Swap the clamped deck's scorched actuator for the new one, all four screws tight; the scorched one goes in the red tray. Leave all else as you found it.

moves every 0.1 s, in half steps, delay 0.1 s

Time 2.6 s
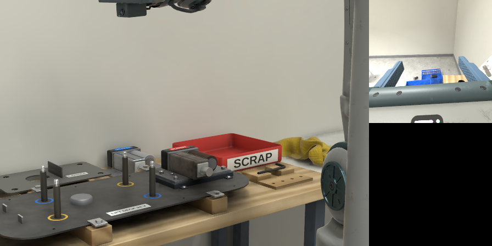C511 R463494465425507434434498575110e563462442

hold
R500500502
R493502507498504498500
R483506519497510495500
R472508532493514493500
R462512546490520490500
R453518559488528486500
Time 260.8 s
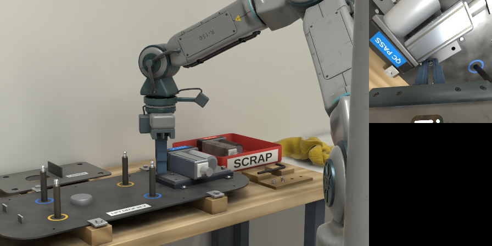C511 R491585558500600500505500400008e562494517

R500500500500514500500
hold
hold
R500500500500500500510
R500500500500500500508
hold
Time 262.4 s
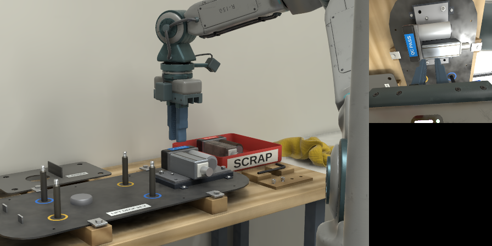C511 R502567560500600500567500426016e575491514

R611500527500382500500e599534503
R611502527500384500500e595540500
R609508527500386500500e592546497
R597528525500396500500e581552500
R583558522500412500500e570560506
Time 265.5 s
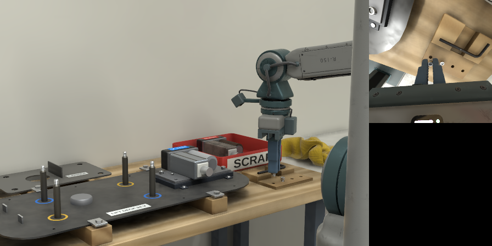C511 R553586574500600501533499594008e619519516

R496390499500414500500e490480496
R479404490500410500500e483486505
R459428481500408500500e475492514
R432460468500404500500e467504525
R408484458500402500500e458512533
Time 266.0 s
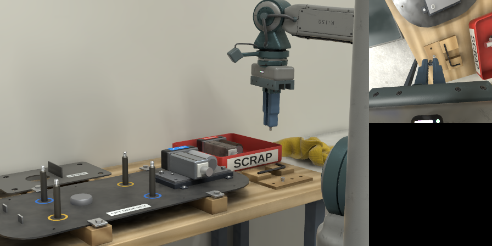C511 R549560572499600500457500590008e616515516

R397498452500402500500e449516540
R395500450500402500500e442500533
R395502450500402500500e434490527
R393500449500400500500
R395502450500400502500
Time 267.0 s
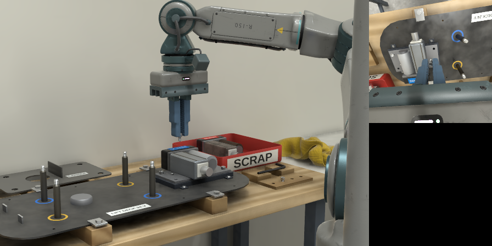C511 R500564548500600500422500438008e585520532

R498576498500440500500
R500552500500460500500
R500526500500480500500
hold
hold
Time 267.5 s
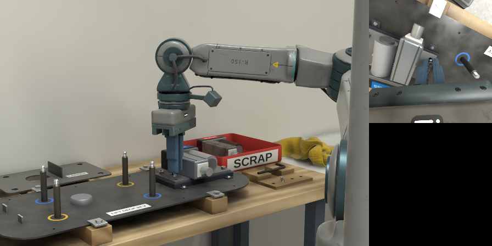C511 R499581548500600500459500409008e585532536

R500498500500500500500
hold
R502500498
R502502498
R502504500
R500504500
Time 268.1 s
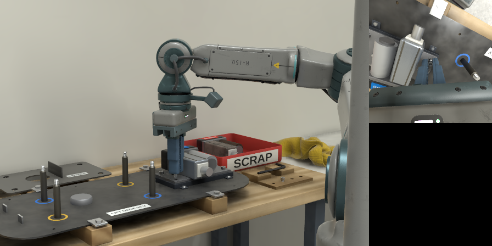C511 R499581548500600500460500409008e586532536

R500504500
R500504500
hold
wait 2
R500502498
R500506498
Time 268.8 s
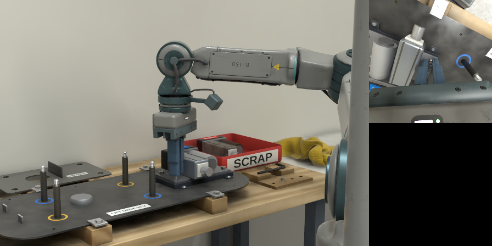C511 R499582548500600500460500409008e586533536

R500506500
R500504500
hold
R500502500500508500500
R500504500500550500500
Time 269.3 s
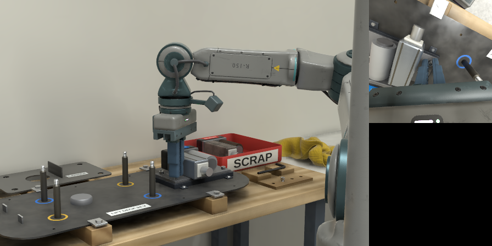C511 R499583548500600500460500409008e586533536

R500504500500594500500e503480494
R500504500500618500500
R500504500500624498500e500470490
R500504500500624498500
R502502500500624498500
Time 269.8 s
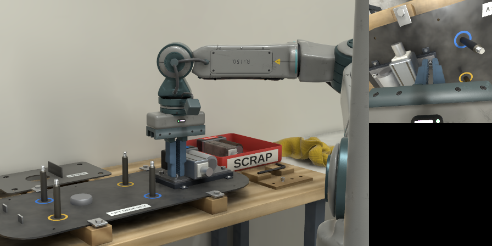C511 R499583547500600500407500464008e586527535

R502502500500624500500e498466487
R502502500500624500500
R502502500500624500500
R502502500500624498500
R502502500500624498500e489458480
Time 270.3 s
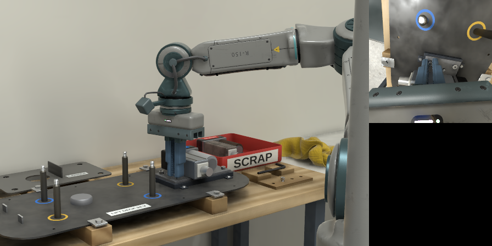C511 R499583547499600500427499569008e585517531

R502502500500624498500
R502502500500624498500
R502502498500624498500
R502502498500624500500e484458475
R502500498500622500500
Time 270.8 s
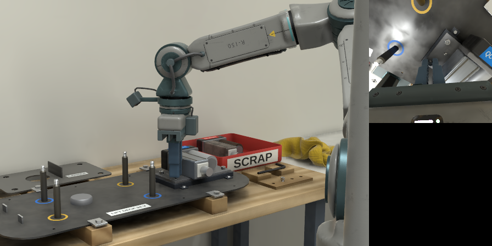C511 R499583547500600500531500595008e581505524

R502500498498622500500
R502500498498624498500
R502500498498624498500
R502500498500624498500e471462469
R502500498500622498500
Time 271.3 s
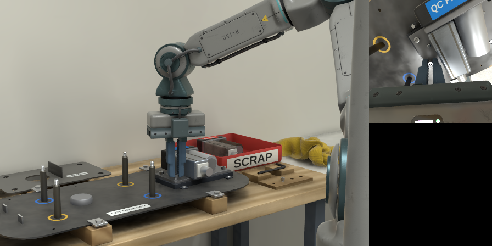C511 R499583547500600500599500513008e575493516

R502500498498622500500
R502500498498622500500
R500500498500624498500
R500500498500624498500
R500498498500606500500e473482477
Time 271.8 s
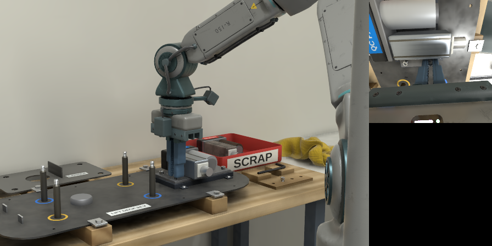C511 R499584547500600500555500416008e566484508

R500498498498522500500
R500498498498432500510
R500498498500386500505
R502500500500376500500
R500502502500376500500e537534535
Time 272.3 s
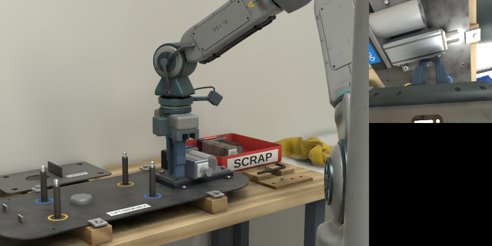C511 R499583547500600500556500417013e567485508

R500500500500378500500
R500500500500378500500
R500500500500378500500
R500502502500378502500e532544536
R500500500500376502500
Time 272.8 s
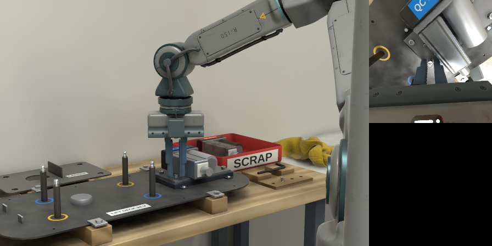C511 R499583547500600500599500515013e575493516

R500500500500376500500
R500500498500378500500e521546532
R500500500500378500500
R502502500500378500500
R500502500500378500500e514548525
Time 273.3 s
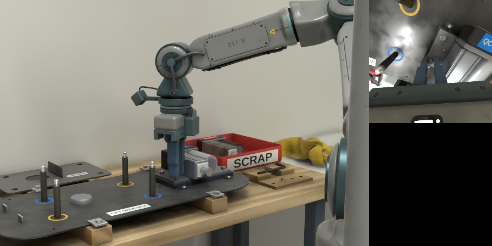C511 R499583547500600500529500596012e582505525

R500500500498376500500
R500500500500376500500
R500500500500378500500e508544522
R500500500500378500500
R500500502500378500500
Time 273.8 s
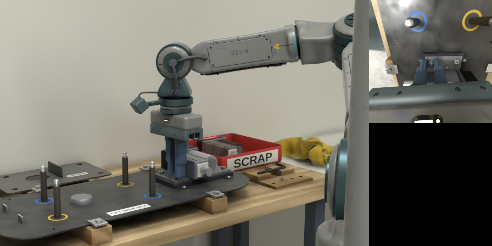C511 R499583547500600500426500568013e585517531

R500500498500376500500e503544517
R498500498500376500500
R500502500498378500500
R500500500500378500500e500536512
R500500500500376500500
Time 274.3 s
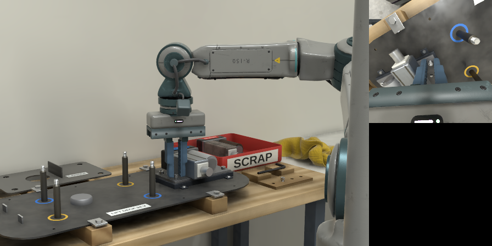C511 R499583547500600500407500463013e586527535

R500500500500384500500
R500500500500428500500
R500500500500474500500
R500500500500496500500
hold
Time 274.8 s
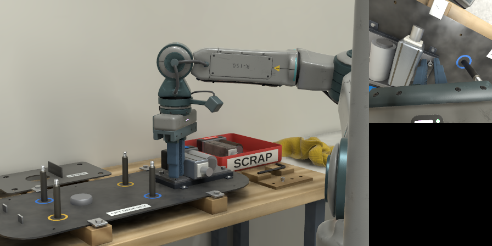C511 R499583547500600500460500409013e586533537

R500500500500500500487
hold
hold
R500500500
R500500500500508500500e500506502
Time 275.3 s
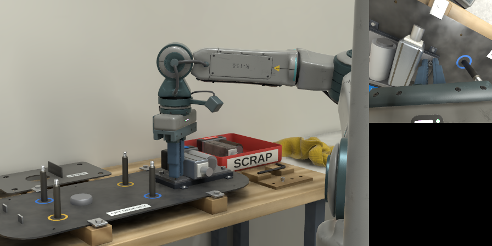C511 R499583548500600500460500408009e586533537

R500500500500550500500e500496498
R500500500500594500500
R500500500500618500500
R500500500500622500500e500468490
R500500500500624500500
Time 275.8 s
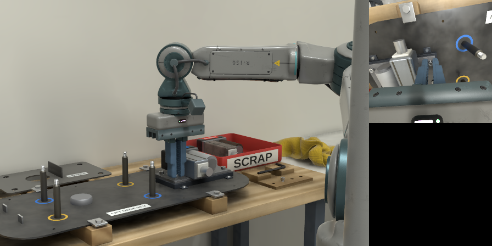C511 R499583547500600500411500454009e586529535

R502500500500624500500
R502500500500624500500e498464487
R502500500500622500500
R502500500500622498500
R502500500500624498500e491458480
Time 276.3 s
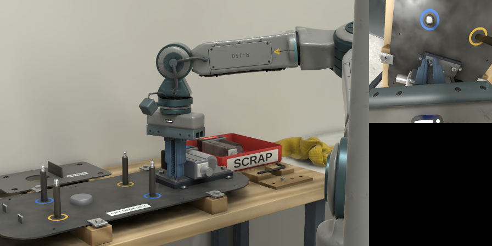C511 R499583547499600500420499560008e585520532

R502500500500624500500
R502500500500622500500
R502500500500622498500e488456478
R502500498498624498500
R502498498500624500500
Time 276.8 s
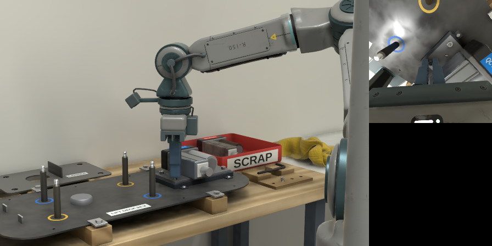C511 R499583547500600500520500598008e583508526

R502498498500622498500
R502498498500622498500e476458472
R502498498498624498500
R502498498498624500500
R502498498500622498500
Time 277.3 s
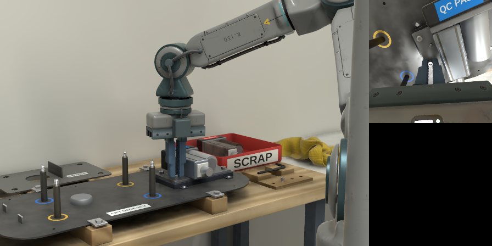C511 R499584547500600500597500524008e577497519

R502498498500622498500
R502498498500622498500e469466468
R502498498500622498500
R502498498498622500500
R500498498498622500500
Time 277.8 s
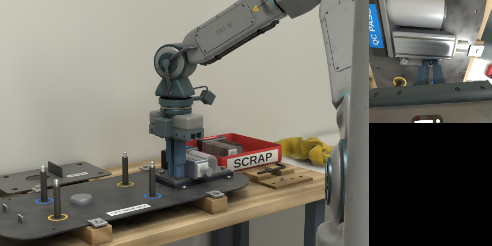C511 R499584547500600500564500423008e569487510

R500498498500606498500
R500498498500524498500
R500498498500434500510e521514520
R500498498498386500505
R500498500500376500500
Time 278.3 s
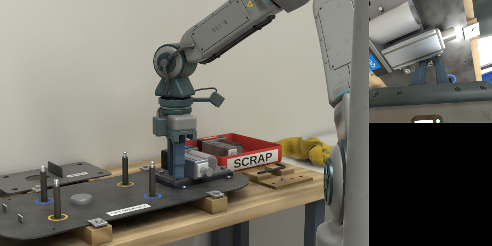C511 R499584547500600500546500411018e565484507

R500500500500376500500
R500502500500376500500e536538537
R500502500500376500500
R500500502500378500500
R500500500500378500500
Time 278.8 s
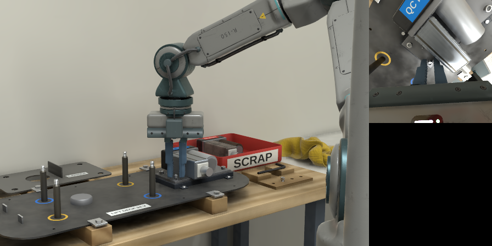C511 R499584547500600500600500504013e574492516

R500500500500378502500e529546533
R500502500498378502500
R500500500500376500500
R500500500500376500500e520546528
R500500500500378500500
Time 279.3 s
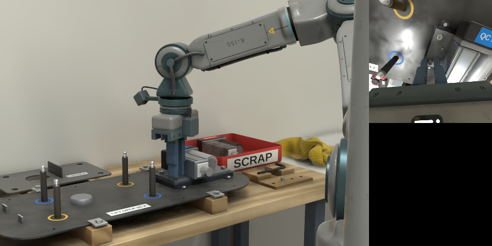C511 R499583547500600500539500592013e581503524

R500502500500378500500
R500502500500378500500e514548525
R500500498500376500500
R500500500498376500500
R498500500498378500500e507544519
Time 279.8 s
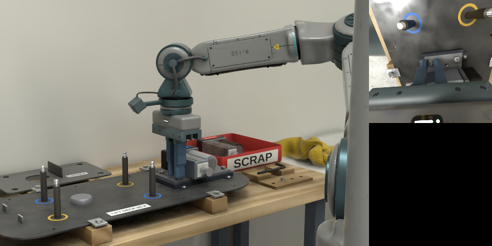C511 R499583547500600501434500575013e585516530

R500502500500378500500
R502502500500378502500
R500500498500376500500e504538513
R500500500500376500500
R500500502500378500500e500538512
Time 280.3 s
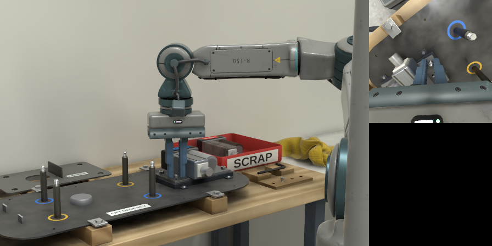C511 R499583547500600500404500473013e586526534

R500498500500378500500
R500502500500394500487
R500502500500476500500e497510504
R500500500500566500500
R500500500500614500500
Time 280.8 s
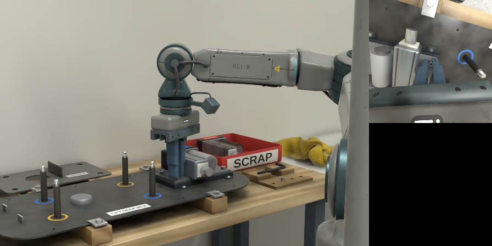C511 R499583548500600500439500421009e586533537

R500500500500624498500e500466490
R500500500500624498500
R502500500500624500500
R502500500500624500500e500464486
R502500500500622500500
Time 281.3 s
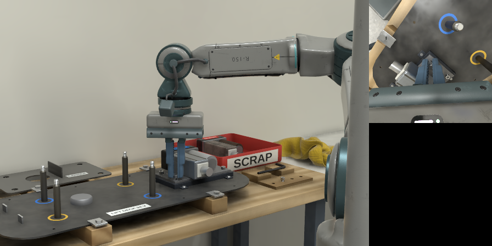C511 R499583547500600500402500520008e586524534

R502500500500622498500
R502500500500624498500e493460483
R502500500500624498500
R502500500500622500500
R502500498500622498500
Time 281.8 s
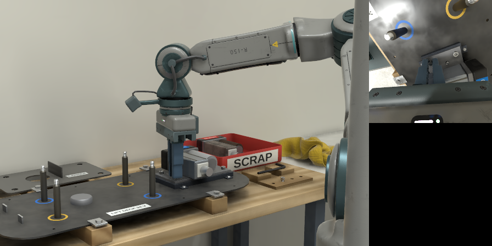C511 R499584547500600500476500597008e584514529

R502500498500624498500e486456475
R502500498500624498500
R502500498500622498500
R502500498500622498500
R502500498500624500500e477458470
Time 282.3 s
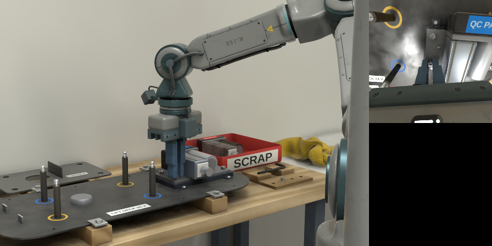C511 R499584547500600500577500564008e580502522

R502500498498624500500
R502498498498622500500
R502498498500622498500
R502498498500622498500e467464468
R502498498498622498500
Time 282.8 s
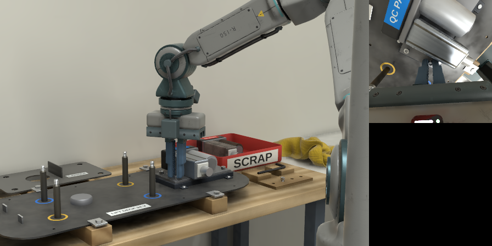C511 R499584547499600500591501458008e573491514

R502498498498624500500
R500498498500624498500
R500498498500614498500
R500498498500572500500
R500498500500528500500
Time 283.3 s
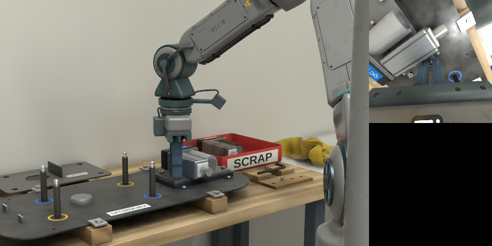C511 R499584547500600500508500400008e564483505

hold
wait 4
R500496498
hold
hold
R500500500
